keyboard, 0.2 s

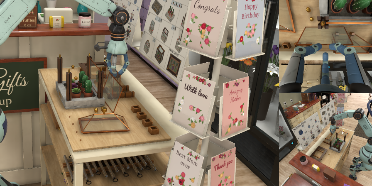R -60 601 1697, 0 100 1, 16 -1 99, 24, tips 0 -20 146, 17 10 146, -17 10 146. Base. Camera 1617, 3 38 93, 100 -7 0

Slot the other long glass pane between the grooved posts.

> d1 f1 s2
